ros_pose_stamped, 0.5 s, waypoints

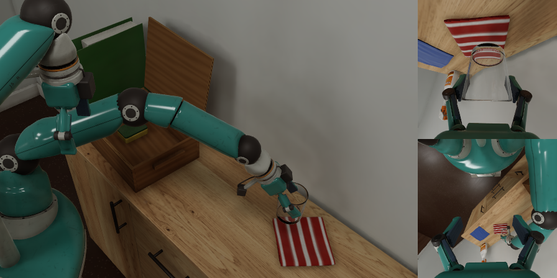R 304 23 527, 0 0 -100, 0 100 0, 96. L 779 185 150, 61 -2 -79, 4 100 0, 77. Camera 560 -564 1059, -1 74 -68, 100 3 1
right_pose: {position: {x: 0.3040, y: 0.0233, z: 0.5270}, orientation: {x: 0.000, y: -1.000, z: 0.000, w: 0.000}}
right_gripper: {position: 0.0960}
left_pose: {position: {x: 0.7790, y: 0.1846, z: 0.1503}, orientation: {x: 0.018, y: 0.946, z: -0.006, w: 0.323}}
left_gripper: {position: 0.0770}

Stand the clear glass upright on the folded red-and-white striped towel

right_pose: {position: {x: 0.3037, y: 0.0235, z: 0.5270}, orientation: {x: 0.000, y: -1.000, z: 0.000, w: 0.000}}
left_pose: {position: {x: 0.8125, y: 0.1620, z: 0.0975}, orientation: {x: 0.002, y: 0.946, z: 0.002, w: 0.326}}
left_gripper: {position: 0.0622}
